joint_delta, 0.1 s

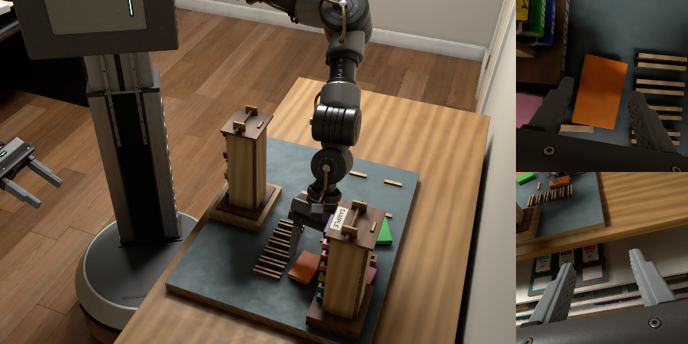R joints 71 54 -103 125 -6 -19 -108, 491 -115 1011, 45 76 -48, 86 -51 0, 56. L joints 86 48 -121 76 -31 8 -96, 630 402 883, 33 -26 -91, -62 -79 0, 57. Torso joints 815. Base. Camera 1374 189 1756, -76 11 -64, 15 99 0

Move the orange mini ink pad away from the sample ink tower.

L498500500498502500499500
